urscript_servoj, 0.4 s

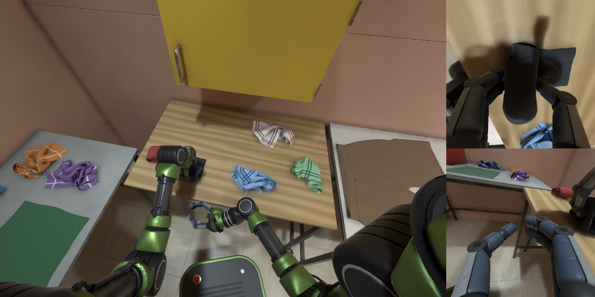R joints -18 -17 95 72 -80 -13, 367 80 800, 48 85 -21, 87 -42 26, 14, tips 0 -16 145, 12 15 147, -12 15 147. L joints -15 7 100 13 -70 160, 549 72 816, 0 1 -100, 82 -57 -1, 23, tips 0 21 146, 12 -19 147, -12 -19 147. Torso joints 600. Base. Head -9 54. Camera 104 -11 1595, 57 -9 -81, -15 -99 0
servoj([-0.3214, -0.2974, 1.6629, 1.2647, -1.3968, -0.2260]) # right
rq_move(227) # right
set_thumb([0.000, -0.016, 0.145]) # right
set_index([0.012, 0.015, 0.147]) # right
set_middle([-0.012, 0.015, 0.147]) # right
servoj([-0.2630, 0.1298, 1.7438, 0.2238, -1.2155, 2.7954]) # left
rq_move(209) # left
set_thumb([0.000, 0.021, 0.146]) # left
set_index([0.012, -0.019, 0.147]) # left
set_middle([-0.012, -0.019, 0.147]) # left
set_torso([0.600])
set_base([0.000, 0.000, 0.0000])
set_head([-0.1517, 0.9508])

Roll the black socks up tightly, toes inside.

set_thumb([0.000, -0.017, 0.146]) # right
servoj([-0.3066, 0.2983, 1.5658, 0.1132, -1.4724, 2.8552]) # left
rq_move(213) # left
set_thumb([0.000, 0.020, 0.146]) # left
set_index([0.012, -0.018, 0.147]) # left
set_middle([-0.012, -0.018, 0.147]) # left
set_base([0.000, 0.000, 0.0003])
set_head([-0.1517, 0.9495])
